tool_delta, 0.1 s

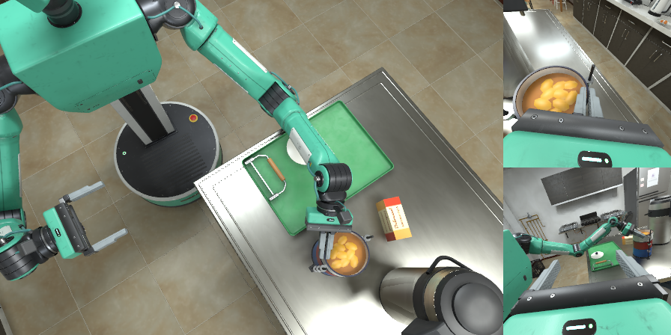R -318 743 124, 86 7 50, 50 8 -86, 110. L 189 908 35, -4 54 -84, -100 1 6, 5. Base. Camera 1085, 0 96 29, 100 0 0

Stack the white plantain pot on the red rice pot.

R500499500500500500500 L497500502500500501495 B500500500
